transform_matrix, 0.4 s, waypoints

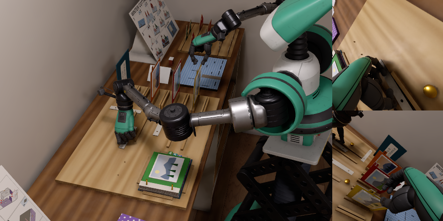R 448 -103 1039, 4 0 -100, 97 25 4, 14, tips 15 32 124, 24 62 125, 6 61 125, -10 40 66, -21 39 59. L 580 234 826, -8 -40 -91, 20 -90 38, 19, tips 17 -24 107, 17 -72 108, 6 -44 74, -10 -40 66, -21 -39 60. Base. Camera -207 1284 1923, 41 -69 -60, -86 -51 0
right matrix: -0.253 0.967 0.041 0.448 0.967 0.253 0.004 -0.103 -0.007 0.041 -0.999 1.039; gripper: 0.014; thumb: 0.015 0.032 0.124; index: 0.024 0.062 0.125; middle: 0.006 0.061 0.125; ring: -0.010 0.040 0.066; little: -0.021 0.039 0.059
left matrix: 0.977 0.198 -0.079 0.580 0.151 -0.905 -0.398 0.234 -0.151 0.377 -0.914 0.826; gripper: 0.019; thumb: 0.017 -0.024 0.107; index: 0.017 -0.072 0.108; middle: 0.006 -0.044 0.074; ring: -0.010 -0.040 0.066; little: -0.021 -0.039 0.060
base: 0.000 0.000 0.000

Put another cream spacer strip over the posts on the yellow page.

right matrix: -0.255 0.966 0.042 0.448 0.967 0.255 0.005 -0.103 -0.006 0.042 -0.999 1.039; thumb: 0.014 0.032 0.125; little: -0.021 0.040 0.059
left matrix: 0.990 0.106 -0.095 0.580 0.064 -0.927 -0.368 0.237 -0.128 0.359 -0.925 0.839; index: 0.017 -0.071 0.108; ring: -0.010 -0.041 0.065
